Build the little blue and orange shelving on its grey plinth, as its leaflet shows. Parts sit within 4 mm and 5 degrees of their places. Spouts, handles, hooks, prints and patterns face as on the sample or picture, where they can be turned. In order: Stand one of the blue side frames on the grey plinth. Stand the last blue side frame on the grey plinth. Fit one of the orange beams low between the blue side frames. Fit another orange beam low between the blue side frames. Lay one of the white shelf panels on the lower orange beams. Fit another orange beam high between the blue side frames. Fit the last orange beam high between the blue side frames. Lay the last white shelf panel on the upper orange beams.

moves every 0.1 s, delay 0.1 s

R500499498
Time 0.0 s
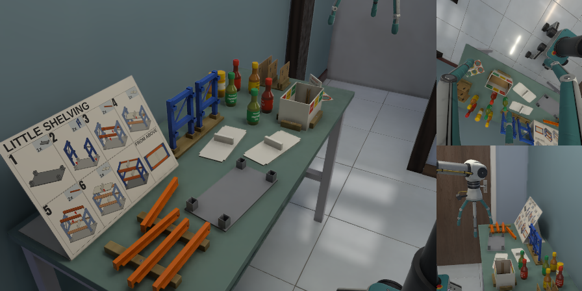C533 R603571522500600500449500414175t500404700i583548700m417548700e690481518

Rt500506500i495497500m505497500
R500498499t500512500i490494500m510494500
Rt500512500i490494500m510494500
Rt500511500i491495500m509495500
Rt500511500i490495500m510495500
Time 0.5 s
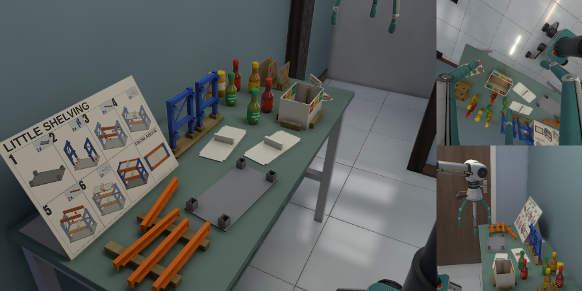C533 R603571523500600500449500414154t500417700i572542700m428542700e689480518

R500498498t500511500i491495500m509495500
Rt500511500i491495500m509495500
Rt500511500i491494500m509494500
Rt500511500i491494500m509494500
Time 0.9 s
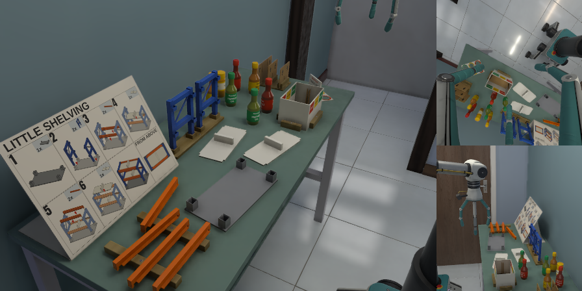C533 R603571522500600500449500414126t500432700i560535700m440535700e689480518

Rt500511500i490494500m510494500
R501498498t500511500i490495500m510495500
R501498497t500511500i490495500m510495500
Rt500512500i490494500m510494500
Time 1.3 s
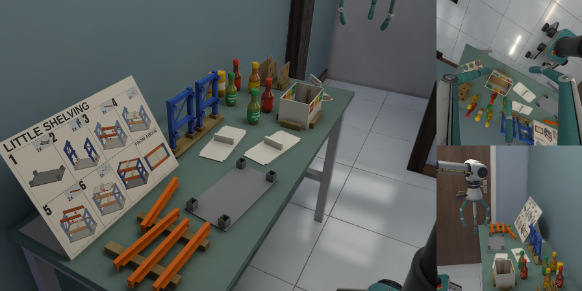C533 R603571522500600500449500414096t500447700i548528700m452528700e690481517

R500498498t500512500i490494500m510494500
Rt500512500i490494500m510494500
Rt500512500i489494500m511494500
Rt500512500i489494500m511494500
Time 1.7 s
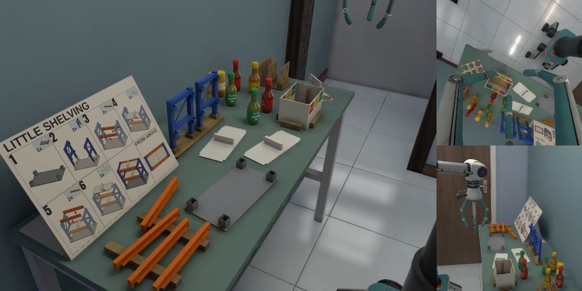C533 R603570522500600500449500414066t500463700i535520700m465520700e690481518

Rt500506500i489494500m511494500
R500500498t500506500i495497500m505497500
R500504498t500501500e503509499
R500511498t500510498i491494497m509494497e503516498
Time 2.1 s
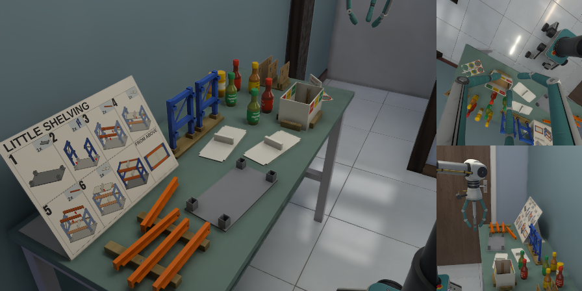C533 R603571522500600500449500414043t500472700i524514700m476514700e690481518

R500518498t500501500i498499500m502499500e503526498
R500524499e503532498
R500530499i503502501m497502501e503535499
R500535498t500499500e502535499
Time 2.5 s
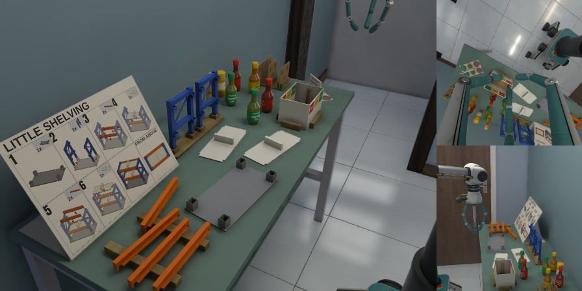C533 R603576522500600500449500414036t500476700i521512699m479512699e690487518

R500533498e502537499
R500531498e503539498
R500528499e504542498
R500528498e504544497
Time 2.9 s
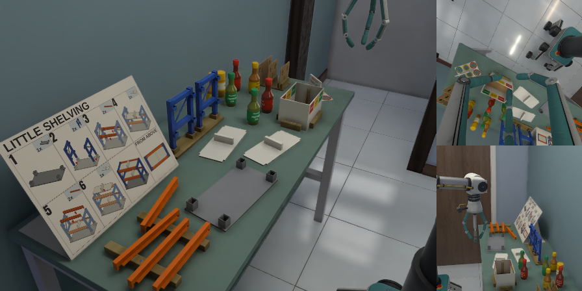C533 R603589522500600500449500414038t500475700i522513699m478513699e690501517

R500527499e504546497
R500528498e504549497
R500528499e504551496
R500528498e503553496
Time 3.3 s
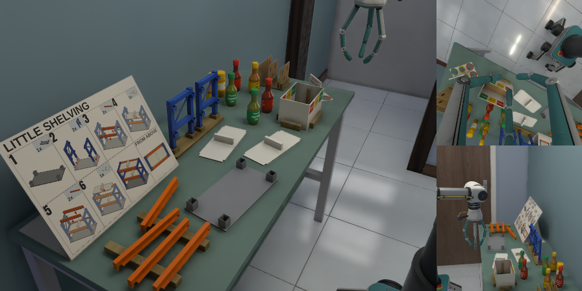C533 R603599522500600500449500414038t500475700i522513699m478513699e691515517

R500528498e503555495
R500528499e502556495
R499527499e502555495
R499524499e501554494
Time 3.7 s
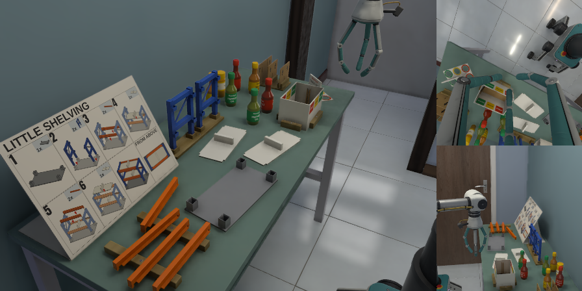C533 R603609522500600500449500414038t500475700i522513699m478513699e691533515

R499518499e501548495
R500511498e501536495
R500504499e501523496
Re502511497
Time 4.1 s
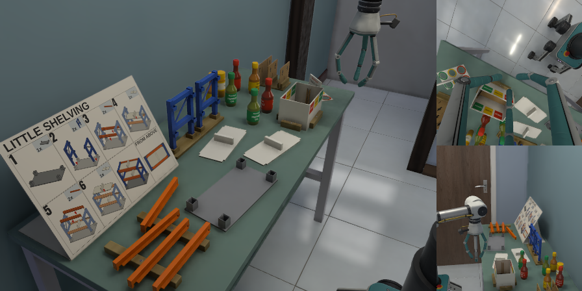C533 R603615522500600500449500414038t500475700i522513699m478513699e691546514

hold
hold
hold
hold
hold
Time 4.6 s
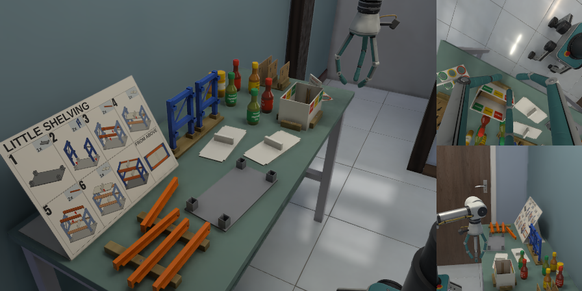C533 R603615522500600500449500414038t500475700i522513699m478513699e691546514

B502508500
B507522500
B511538499
B514547499
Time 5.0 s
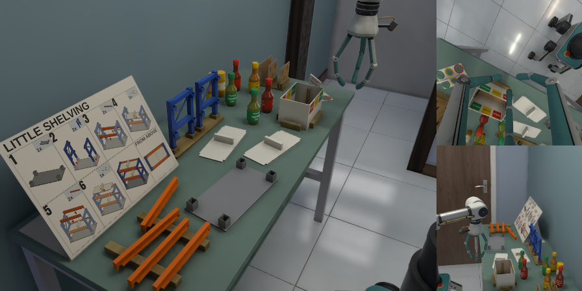C533 R598616518499600499448499414038t500475700i522513699m478513699e685546509

B514548500
B512540500
B508525500
hold
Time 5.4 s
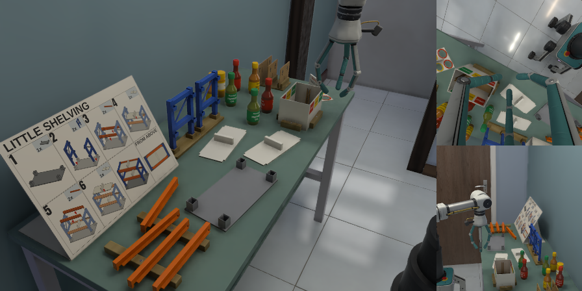C533 R582614502501600501449501414038t500475700i522513699m478513699e671546496

hold
hold
hold
hold
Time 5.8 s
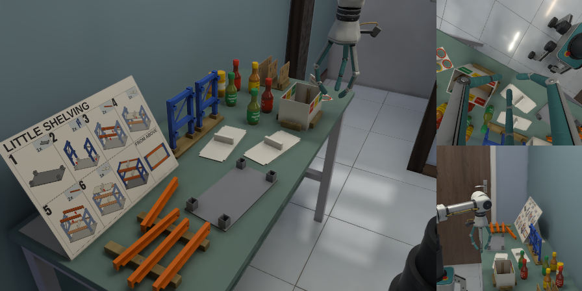C533 R584616506500600499448499414038t500475700i522513699m478513699e673547496

R498496494
hold
hold
hold
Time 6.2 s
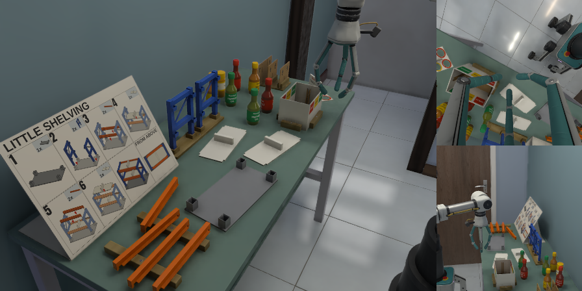C533 R583615504500600500449500414038t500475700i522513699m478513699e672546496

hold
R490498498500496500500 B500500500
R482497497500493500500
R478496497500491500500e480475516
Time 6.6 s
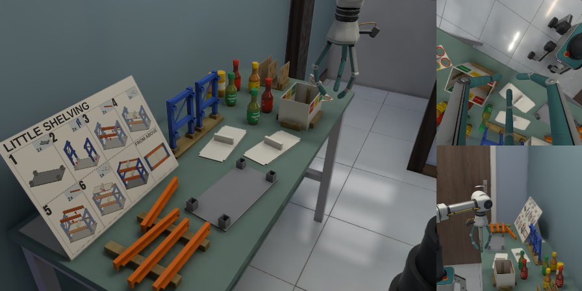C533 R582615504500600500451500413038t500475700i522513699m478513699e671545497

R479496497500491500500
R480497497500492501500
R480497497500492501500
R480497497500492500500
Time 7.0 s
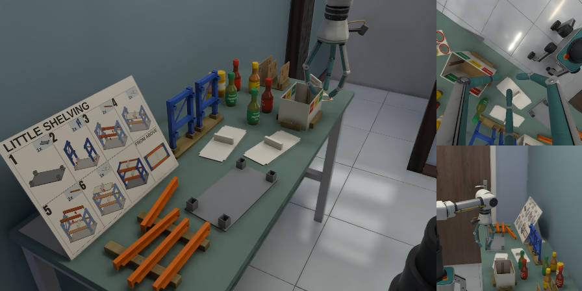C533 R574614503500600500461500408038t500475700i522513699m478513699e663545501

R478497496500491500500
R466496495500486500500
R453495494501480500500e451528507
R443493493501476500500e441520509
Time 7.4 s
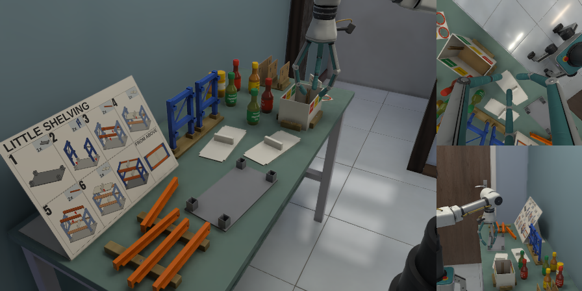C533 R566614503500600499472499404038t500475700i522513699m478513699e656554502

R440492493501475500500e440506511
R440492492500475501500e441500509
R440492493500475501500e443493508
R440493493500475501500e443493505
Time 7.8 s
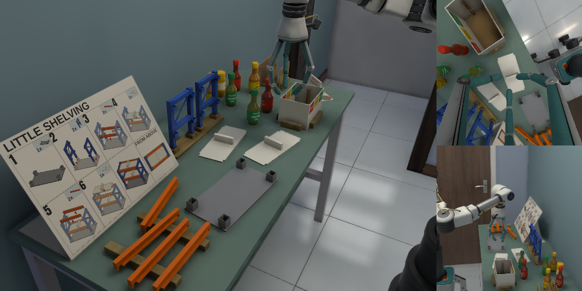C533 R543612500500600499504499400038t500475700i522513699m478513699e630559506

R440492493501475501500e442494501
R441493493501475501500e444491499
R441492493501475501500e444490496
R441493493500475501500
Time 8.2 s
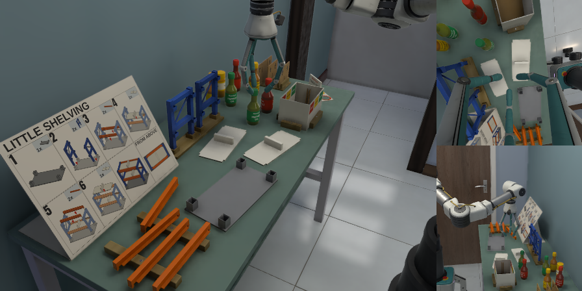C533 R525610499501600499530499405038t500475700i522513699m478513699e614557506

R441493493500475501500
R441493493500475501500
R441492493501475501500
R441493493501475501500
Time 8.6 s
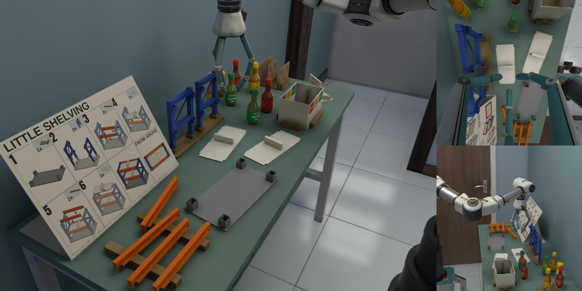C533 R505608497500600499557499418038t500475700i522513699m478513699e594554503

R441493493501475501500
R443493493501476501500
R448494493501478501500
R460499494500482501500
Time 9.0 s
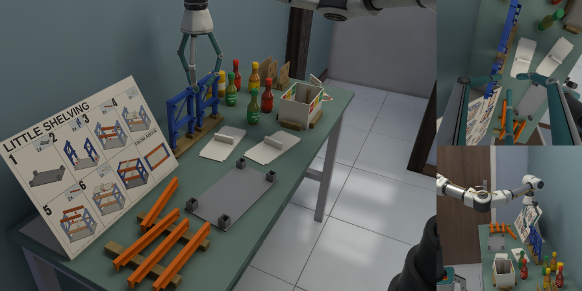C533 R485606496501600499578499437038t500475700i522513699m478513699e575549496

R473503496500487501500
R487503498501492501500
R495501498
hold
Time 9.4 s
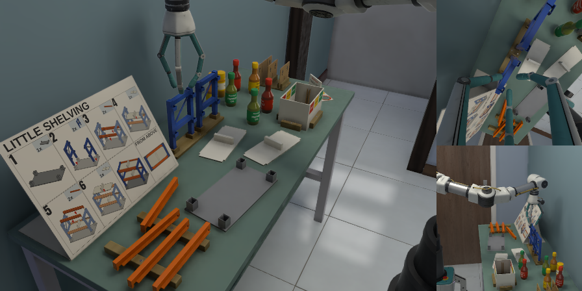C533 R476607495500600499586499450038t500475700i522513699m478513699e564545489

hold
hold
R501501499
R500507498
R499515498t500503500i498499500m502499500
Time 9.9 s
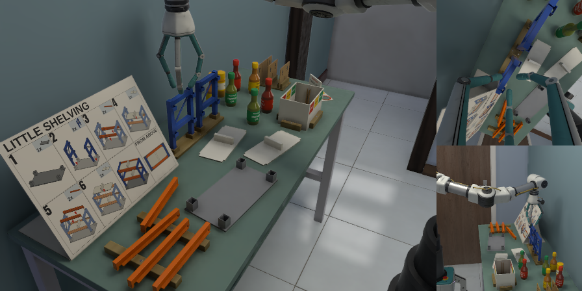C533 R475607495500600500587500450038t500475700i522513699m478513699e565545490

R499519498t500509500i493496500m507496500
R500518498t500512500i490494500m510494500
R500512498t500503499i497498499m503498499
Rt500511496i486492495m514492495
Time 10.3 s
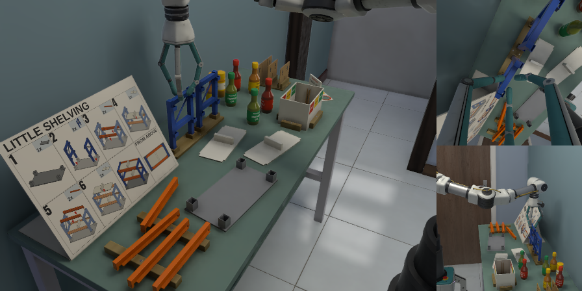C533 R475613495500600500587500450022t500483700i516509699m484509699e564548489

Rt500520492i476486489m524486489
Rt500527489i469481484m531481484
Rt500527489i479482488m521482488
Rt500528489i480481489m520481489
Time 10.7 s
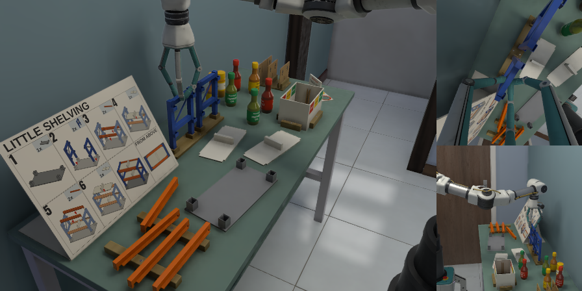C533 R475615494500600500587500450007t500486698i504507696m496507696e564549489

R501498499t500526490i481481489m519481489
Ri481480489m519480489
hold
Ri477483487m523483487
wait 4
R501498499
hold
hold
R501487499
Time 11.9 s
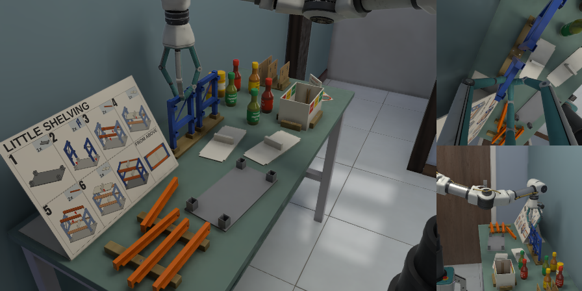C533 R475615495500600500587500450007t500486698i504507696m496507696e565549489

R502477498500499500500
R505469495500496500500
R509470489500492500500
R519477480500486500500
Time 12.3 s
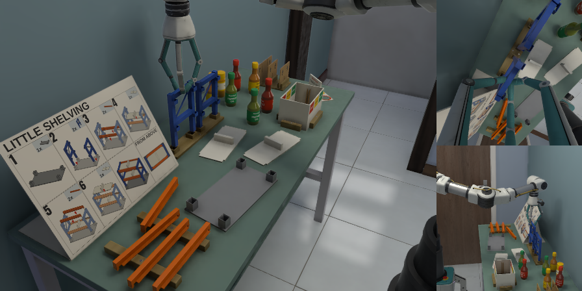C533 R476607494500600500588500453007t500486698i504507696m496507696e566546490

R529487471500480500500
R537493464500477500500
R539496460500475500500
R538496458500475500500e525505514
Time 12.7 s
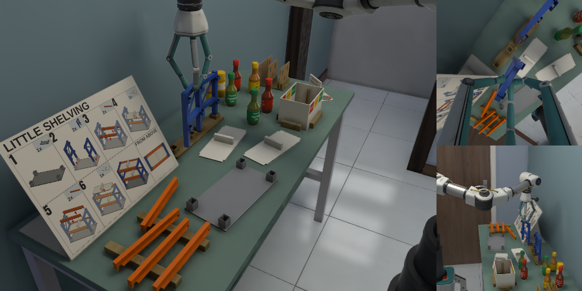C533 R485604485499600500596501473007t500486698i504507696m496507696e572547494

R535497457500475500500e521501512
R531496456500475500500
R527497455499475499500
R521497454499475499500e502500501
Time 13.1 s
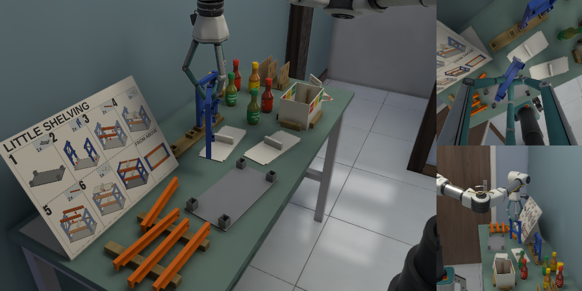C533 R497604471499600501600501502007t500486698i504507696m496507696e580549498

R516497453499475499500e497493500
R511497451500475500500e491492498
R507497449500475500500e485495493
R501497448500475500500
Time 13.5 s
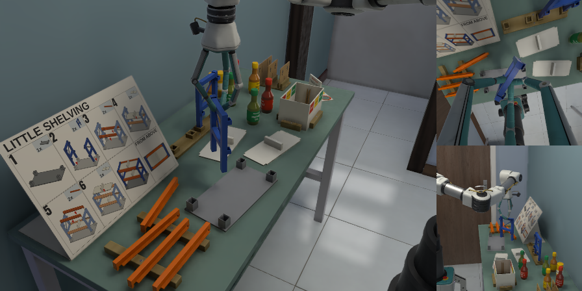C533 R502604455499600500595501531007t500486698i504507696m496507696e579547498

R496496447499475500500
R492496446499475500500
R489497445499475500500
R488497446499476500500
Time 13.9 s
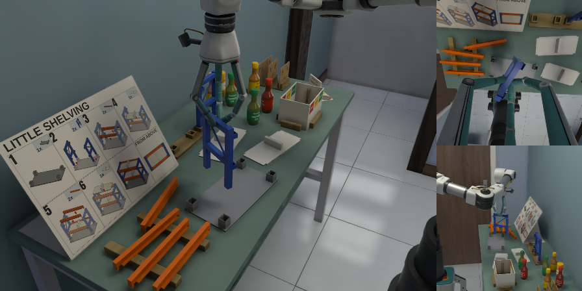C533 R500603435499600499579501561007t500486698i504507696m496507696e567547491

R488498449499477501500
R491501460500481501500
R493505473500486501500
R496504486500492501500
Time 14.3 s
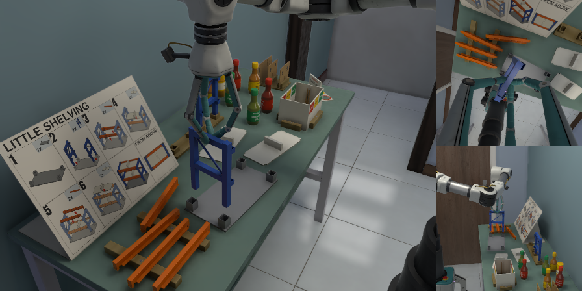C533 R496604421499600499563502578007t500486698i504507696m496507696e558547483

hold
R501499498
hold
hold
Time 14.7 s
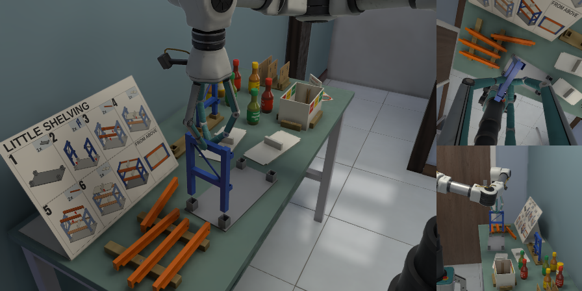C533 R495605419498600499560502580007t500486698i504507696m496507696e558548483

hold
R500504498500499499500
R499510498
R499514498501499499500
R499514498
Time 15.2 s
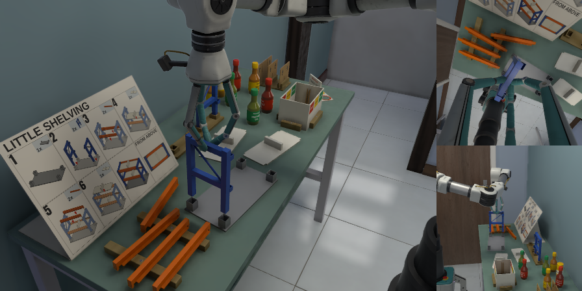C533 R495606419499600498560502580007t500486698i504507696m496507696e558548483

R500514498
R500515498
R501515499
R501515499
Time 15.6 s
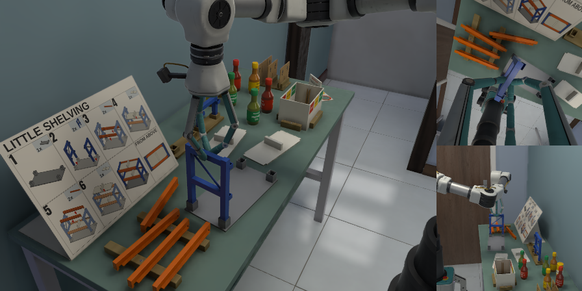C533 R495612419499600499560501580007t500486698i504507696m496507696e558551482

R501510499
hold
hold
hold
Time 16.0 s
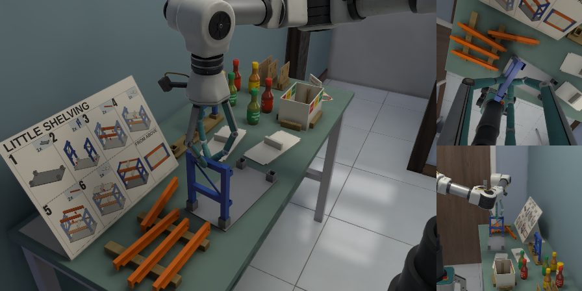C533 R495616419499600499560501580007t500486698i504507696m496507696e558552482

Rt500513495i488491494m512491494
R500500499t500500501i500500501m500500501
Rt500499500i501500500m499500500
Rt500499500i501501500m499501500
Rt500499499i501501499m499501499
Rt500498500i502501500m498501500
Rt500491500i511504501m489504501
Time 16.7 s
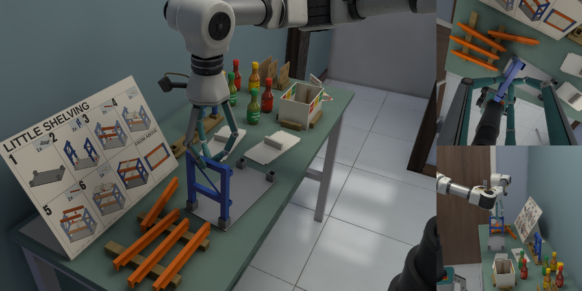C533 R495616419499600499560501580012t500484698i506509697m494509697e558553482

Rt500490501i513504502m487504502
Rt500494501i511503502m489503502
Rt500500501i506501502m494501502
R500493499500501500500t500501501i503500501
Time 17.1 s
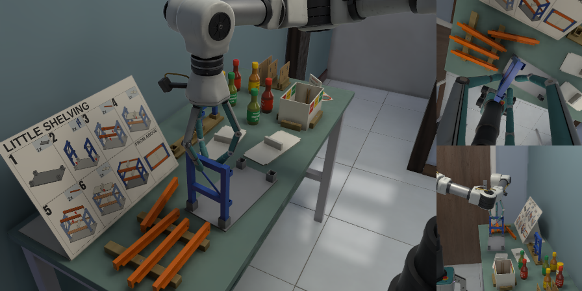C533 R495616419499600499560501580035t500474699i519513699m481513699e558553482

R500483500500503500500
R500474506500507500500i501500500m499500500
R500469516500512500500
R500472531500517499500i501500500
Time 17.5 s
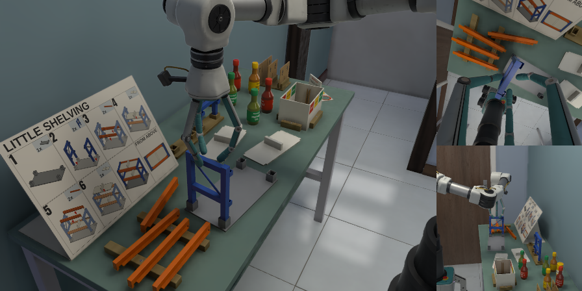C533 R495611420499600499563501577037t500475700i521513699m478513700e559550483

R499481546500521499500
R499491556501523499500
R499497562501524500500
R499499563501524500500
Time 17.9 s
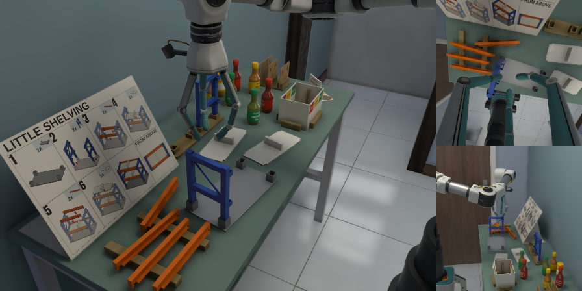C533 R495605433500600499578501563038t500475700i522513699m478513700e564547488

R499499564500524500500
R499499564500524500500
R498499564501524500500
R498500563501524500500
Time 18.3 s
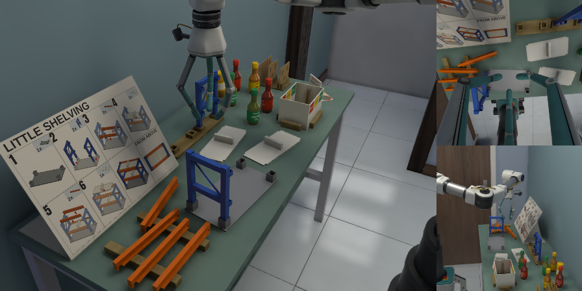C533 R494605458500600499594500535038t500475700i522513699m478513699e575545497

R498499563501524500500
R499499563501524500500
R499499564501524500500
R499499564501524500500
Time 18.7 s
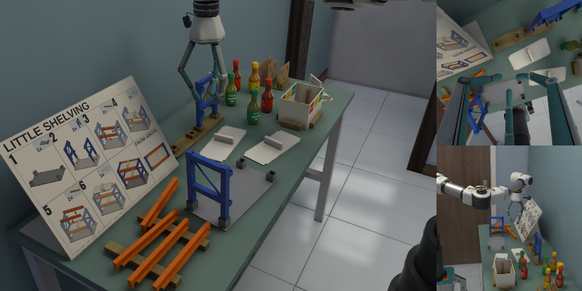C533 R494605480500600499600500507038t500475700i522513699m478513699e581544500

R498499564501524500500
R499499563501524500500
R499499563501524500500
R499499561501523500500
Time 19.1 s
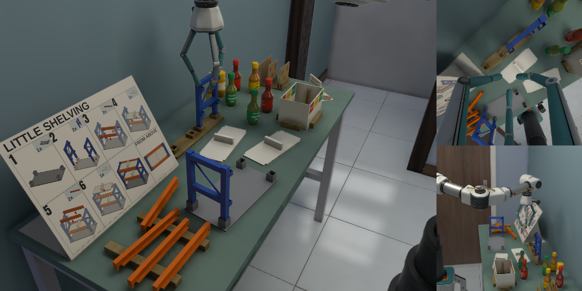C533 R493605500500600499598499482038t500475700i522513699m478513699e582542501

R499499559501522500500
R499501549501519500500
R500505535501515500500
R500506520501509501500
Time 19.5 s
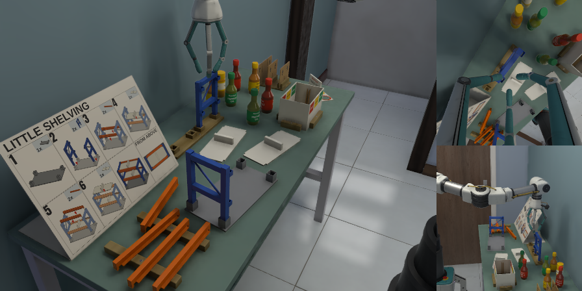C533 R493606520501600499590499457038t500475700i522513699m478513699e580539501

R500504508501505501500
hold
R501499499
hold
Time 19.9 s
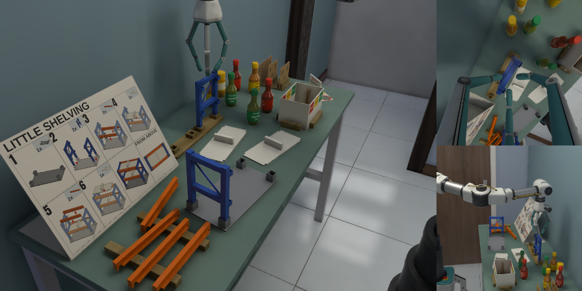C533 R493608526500600499586500450038t500475700i522513699m478513699e579539500

hold
R500506498
R500514497t500504500i498499500m502499500
R500520497t500509500i493496500m507496500
R500518497t500512500i490494500m510494500
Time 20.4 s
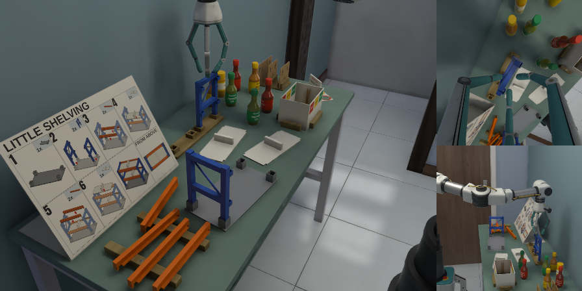C533 R493610525500600500586500450036t500476700i522512699m478513699e579540500

R501511498t500506500i491495500m509495500
Rt500504500i496498500m504497500
Rt500508497i495496497m505496497
Rt500518493i485490493m515489493
